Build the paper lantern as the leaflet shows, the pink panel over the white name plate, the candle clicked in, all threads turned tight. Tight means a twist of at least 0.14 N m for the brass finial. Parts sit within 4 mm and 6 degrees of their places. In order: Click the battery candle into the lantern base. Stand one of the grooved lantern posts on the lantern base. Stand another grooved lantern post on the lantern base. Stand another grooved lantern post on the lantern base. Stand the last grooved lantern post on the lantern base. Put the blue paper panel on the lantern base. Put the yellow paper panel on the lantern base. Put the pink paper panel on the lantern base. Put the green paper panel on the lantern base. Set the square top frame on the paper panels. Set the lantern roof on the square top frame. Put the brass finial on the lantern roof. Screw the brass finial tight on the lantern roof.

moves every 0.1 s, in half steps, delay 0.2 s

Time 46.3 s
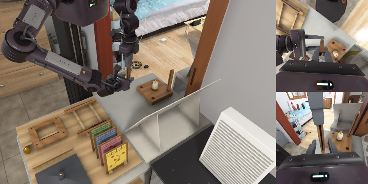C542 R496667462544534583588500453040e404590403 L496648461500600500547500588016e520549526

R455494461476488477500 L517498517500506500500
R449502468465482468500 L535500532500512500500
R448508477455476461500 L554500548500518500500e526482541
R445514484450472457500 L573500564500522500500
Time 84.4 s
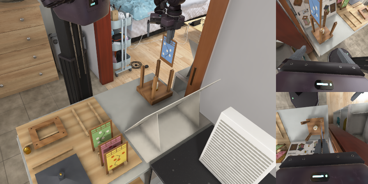C542 R546624482500600500582500557003e476538456 L537640525497576436400500505110e507571637

R493510498
R495508498
R497508499
R496508500
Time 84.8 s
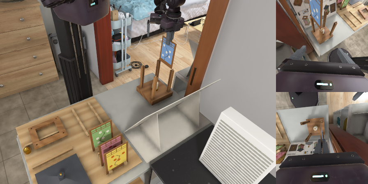C542 R546627482500600500582500557003e476539455 L537640525497576436400500505110e507571637

R496510500
R496510500
R496508500
R496508500
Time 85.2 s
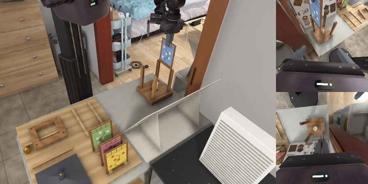C542 R546629482500600500582500557003e477540455 L537640525497576436400500505110e507571637

R496506500
hold
hold
R497508499
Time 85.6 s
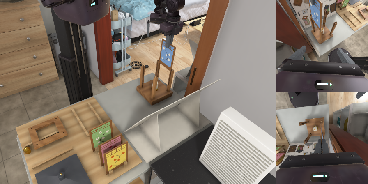C542 R546631482500600500582500557003e477541454 L537640525497576436400500505110e507571637

R497520499
R496536500e508518505
R495550498e512526504
R497560497e514536503
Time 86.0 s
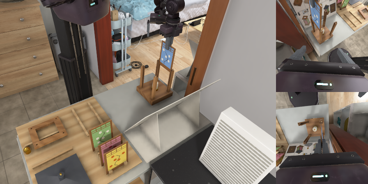C542 R546634482500600500582500557003e478542454 L537640525497576436400500505110e507571637

R497564499e514540503
R496566500
R496564500502500499500
R497560497
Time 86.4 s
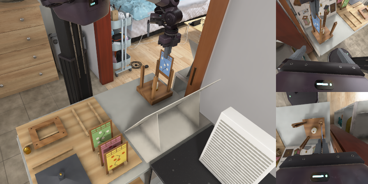C542 R546648482500600500582500557003e480549454 L537640525497576436400500505110e507570637

R497552497
R496542500e508544503
R496530500
R496520500
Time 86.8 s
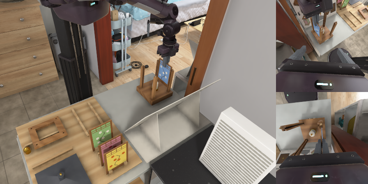C542 R546661481500600500582500557003e482558455 L537640525497576436400500505110e507570637

R497510499
R496504500
hold
hold
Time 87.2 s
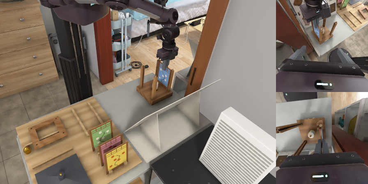C542 R546665482500600500582500557003e483563455 L537640525497576436400500505110e507570637

hold
R497500499501500502519
hold
hold
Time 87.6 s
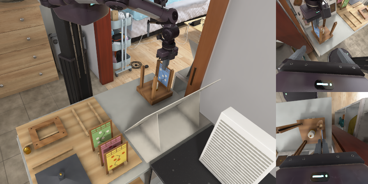C542 R546665482500600500582500557003e483563455 L537640525497576436400500505110e507570637

hold
R495500498
hold
hold
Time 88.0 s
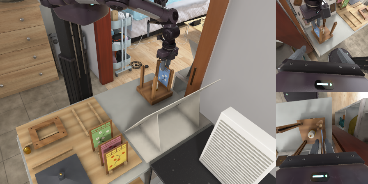C542 R546666482499600500582500557022e483563455 L537640525497576436400500505110e507570637

hold
R496488500
R496474500 L497498499
R497456499
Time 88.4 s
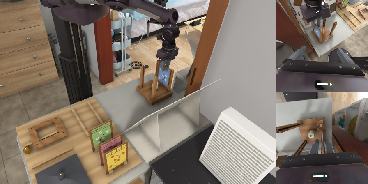C542 R546665481499600500582500557022e483563455 L537640525497576436400500505110e507570637

R497440497499500498506
R488434485500504500500
R482436468500510500500
R472450444500520500500
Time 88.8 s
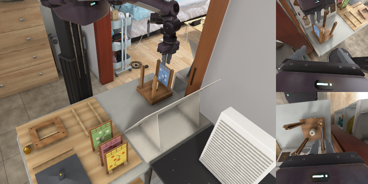C542 R546655481500600500582500557022e482557453 L537640525497576436400500505110e507570637

R462466422500526500500
R452480403500532500500e455482427
R448490389500538500500e450490425
R446494386500540500500e445496427
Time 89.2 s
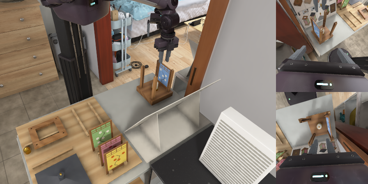C542 R539645467500600500590500543028e475550442 L537640525497576436400500505110e507570637

R444494386500540500500
R444494386500540500500
R446494386500540500500
R446498386500540500500
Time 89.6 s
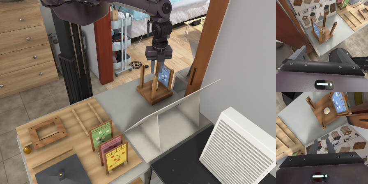C542 R528644442501600500599499513028e462548424 L537640525497576436400500505110e507570637

R444500386498540501500e445504463
R444504386498540501500e450504470
R447508388500540500500e453512473
R447512388500540500500e457516476
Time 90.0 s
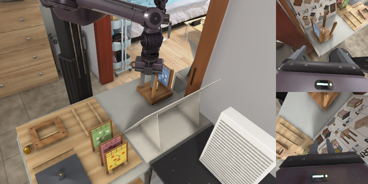C542 R516644416501600499598499482028e447549413 L537640525497576436400500505110e507570637

R446516386499540498500e464520479
R446516386497540499500e470522483
R445518388498540501500e481518490
R448516389500540500500
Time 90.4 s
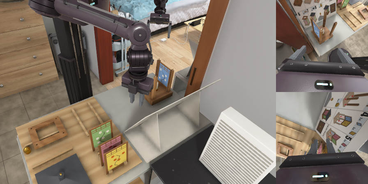C542 R505647391501600499588499452028e436552407 L537640525497576436400500505110e507570637

R450516391499538498500
R452520401497534499500
R460524417497530499500
R471526440499522498500
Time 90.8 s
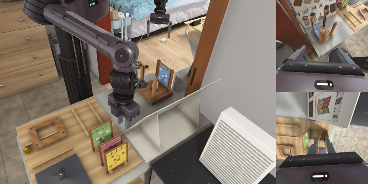C542 R494651366501600499570498428028e432557404 L537640525497576436400500505110e507570637

R481526462500514500500
R489522483498508501500
R497516497
hold
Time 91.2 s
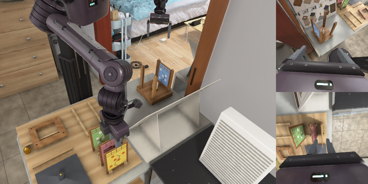C542 R488657354501600499558499419028e435563405 L537640525497577436400500505110e507570637

hold
hold
hold
hold
hold
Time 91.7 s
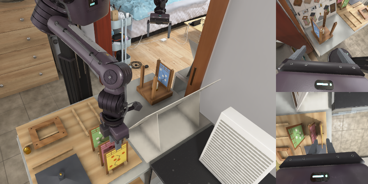C542 R488659353501600498558498418028e436565405 L537640525497576436400500505110e507570637

hold
R498498507
R501498508
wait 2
R496498501
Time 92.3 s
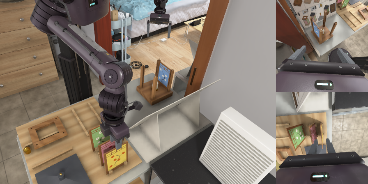C542 R489659354501600498558498419028e436565405 L537640525497576436400500505110e507570637

hold
R497504503
R497512503
R498522505500502500500e511526502
R500532504499504498500e508534503
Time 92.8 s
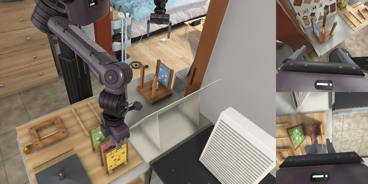C542 R489660354501600498558498419028e436565405 L537640525497576436400500505110e507570637

R497538503e510534503
R497538503500500500472
R499530503500500500500
R499518503
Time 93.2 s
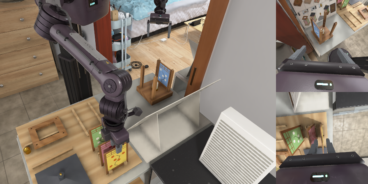C542 R489667354502600498556497417028e436570405 L537640525497576436400500505110e507570637

R499508503
hold
hold
R497500503
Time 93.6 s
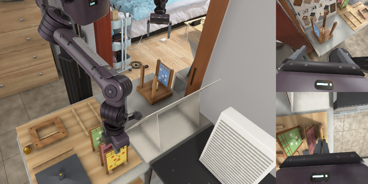C542 R489671354502600498556497417003e438574405 L537640525497576436400500505110e507570637

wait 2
R497488503
R497474503
R497454503
R497436503
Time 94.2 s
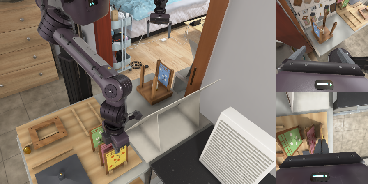C542 R489671354502600498557497418003e438573405 L537640525497577436400500505110e507570637

R495420504
R498412505
R498410505
R499410509
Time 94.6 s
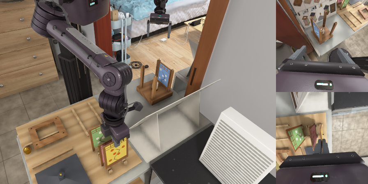C542 R489658354502600498556497418003e434566404 L537640525497576436400500505110e507570637

R500414523
R504420544e481452505
R506426568e477446507
R509432591e473448508
